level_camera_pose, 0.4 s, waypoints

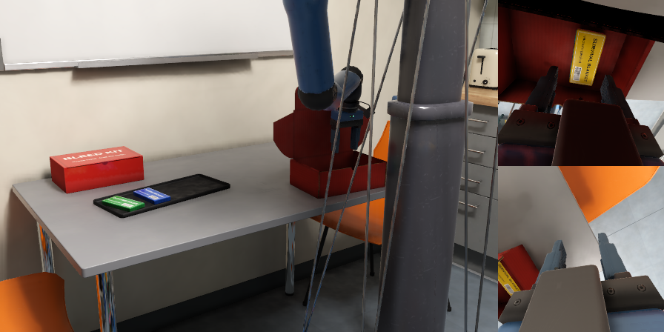R 531 389 1849, -7 97 25, 97 0 26, 50. L 307 410 1685, -2 100 7, 89 -1 45, 65. Base. Camera 1265, 0 27 96, 100 0 0
R633597712493597525597500526050 L577603671498600507589499545065 B500500500

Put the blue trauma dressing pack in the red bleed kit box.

L545600654497600506586499551065
